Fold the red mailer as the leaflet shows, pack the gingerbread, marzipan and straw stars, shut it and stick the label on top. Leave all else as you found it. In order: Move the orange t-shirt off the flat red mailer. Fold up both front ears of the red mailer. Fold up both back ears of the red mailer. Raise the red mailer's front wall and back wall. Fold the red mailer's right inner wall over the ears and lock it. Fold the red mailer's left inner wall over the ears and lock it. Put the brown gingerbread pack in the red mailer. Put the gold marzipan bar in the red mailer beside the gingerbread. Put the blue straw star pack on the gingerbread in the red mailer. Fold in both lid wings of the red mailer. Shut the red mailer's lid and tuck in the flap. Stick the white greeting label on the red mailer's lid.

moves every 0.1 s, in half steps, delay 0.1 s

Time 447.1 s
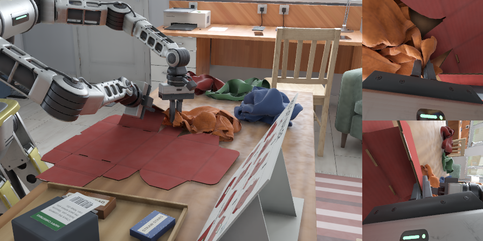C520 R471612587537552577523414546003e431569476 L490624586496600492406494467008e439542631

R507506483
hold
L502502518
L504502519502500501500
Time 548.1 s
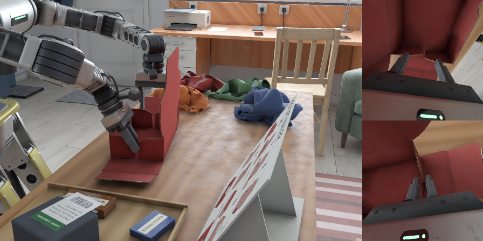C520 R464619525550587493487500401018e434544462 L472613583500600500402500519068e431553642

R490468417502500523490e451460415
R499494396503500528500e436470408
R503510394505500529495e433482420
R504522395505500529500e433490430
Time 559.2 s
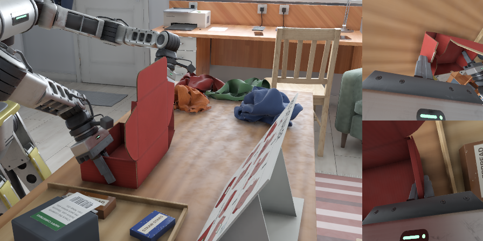C520 R453627490547587487471501404009e413544436 L477606565488591461474459413000e432558637

L485502450500500500532
L486510452
L488514456
L493510471
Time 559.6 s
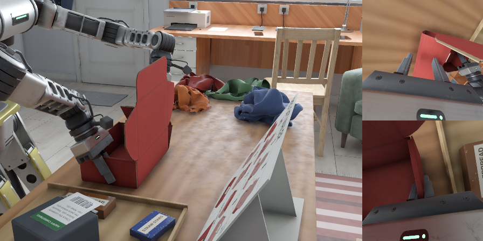C520 R453627490547587487472501404009e413544435 L474606555488591461474459413050e434559631

hold
hold
hold
L501500498500502500515
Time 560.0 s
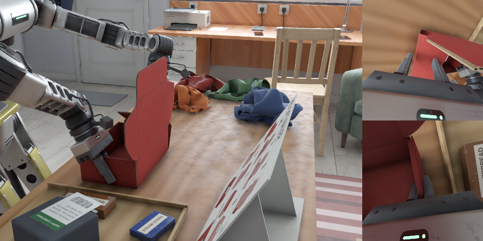C520 R453627490547587487472501404009e413544435 L473607551488591461474459413050e435559629

L502502494
L496510481
L492520468500500500505
L490526465504498493500
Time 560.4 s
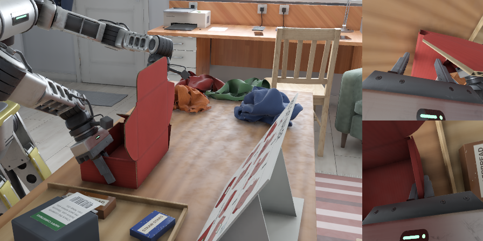C520 R453627490547587487472501404009e413544435 L472608549488591461473459413070e435560628

L491528466508494484500
L491528473512492474500
L493530478514492468493
L497528486515492467500
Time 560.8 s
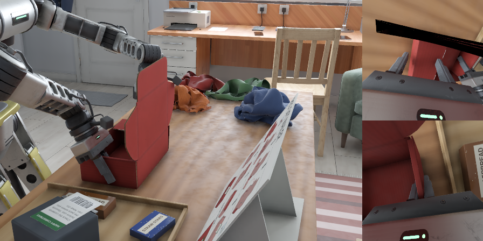C520 R453627490547587486472500404009e413544436 L471614542503594466472468409070e436562624

L501528496518494466488
L502526504519494467500e503500488
L503528507520496470487e504500486
L504526512519498472500
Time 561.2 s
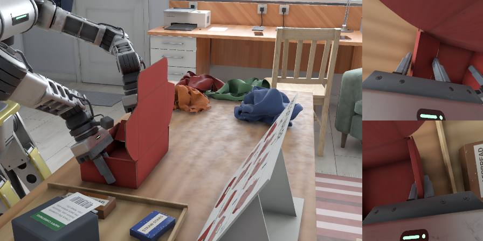C520 R453627489547587486472500404009e413544436 L470619542528594479471487405042e436563623

L504524512513500473490
L506520513505498477485
L505518511498498482483
L508514505498500489500
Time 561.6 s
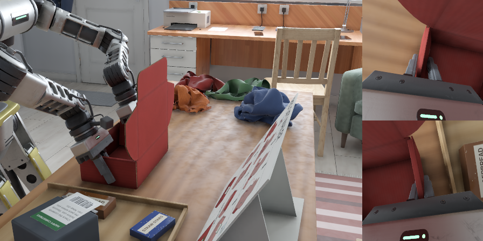C520 R453627489547587487472500404009e413544436 L471624544545588486471500404017e435564622

L513514502
L513514502
hold
hold
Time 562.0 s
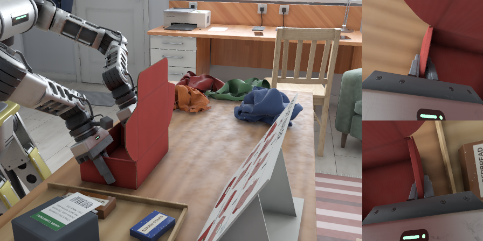C520 R453627489547587486471500404009e413544436 L472625544548586484470499405015e434566623

L505504503502500501485
L505504503
hold
hold
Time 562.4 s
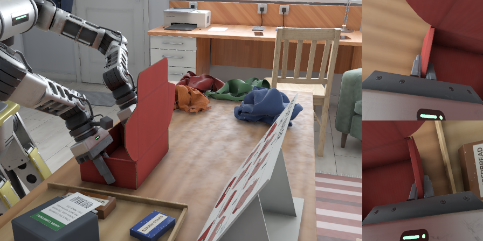C520 R453627489547587486471500404009e413544436 L473625544548587485470500405009e434566623

hold
hold
L503504499499500502509
L503508499
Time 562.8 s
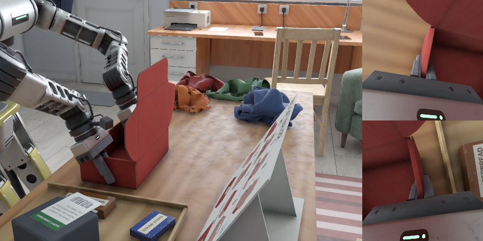C520 R453627489547587486471500404009e413544436 L473625544548587485470500405009e434566622

L503516499
L503528499
L503538499
L503540499
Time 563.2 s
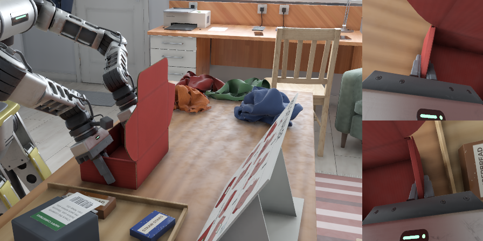C520 R453627489547587486471500404009e413544436 L473626544548587485470500404010e434566622

L503542499
L503542499
L503542499
hold
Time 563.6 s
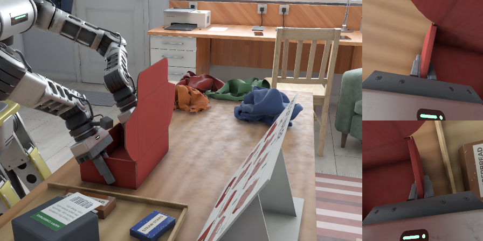C520 R453627489547587486471500404009e413544436 L473628544546587485470500404010e434567622

hold
hold
R512508496497498493521 L503522499498500496520e496504502
R521498497497502493500 L499500502
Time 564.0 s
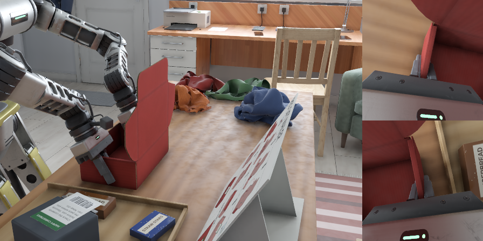C520 R453627489547587486471500404009e413544436 L473628544546588486470500404012e434567622

R513474499 L491474503
R493446503499500497500 L480446506499500497500
R480418506503500509500 L477418506502500508500
R480410506506500520500 L478408507506502520500e521446504
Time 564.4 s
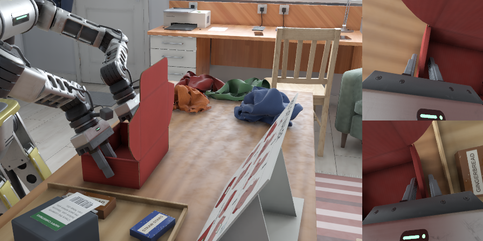C520 R453619489547587485470500405030e412542435 L469620545545588486470500404030e435564624

R486418496506498516500 L490412508504506519500e520444506
R488432478504500508518 L497422508500512512500
R484456449503502507500 L502442516496522509500
R479478422503502509527e406488457 L505462522495530511500e495486523
